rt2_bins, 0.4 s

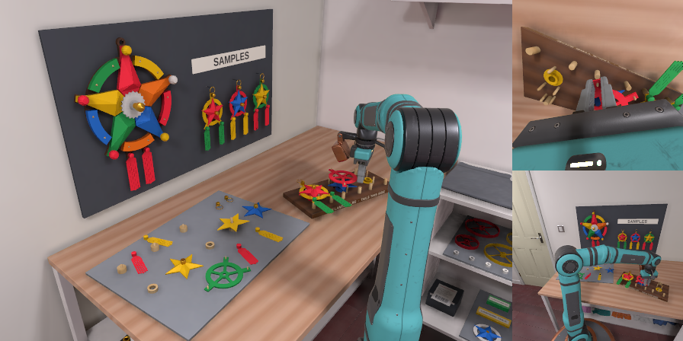R 232 -545 80, 0 0 -100, 2 100 0, 13. Camera 85 719 708, 36 -82 -44, -92 -39 -1

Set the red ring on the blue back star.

0 128 127 125 128 128 130 234
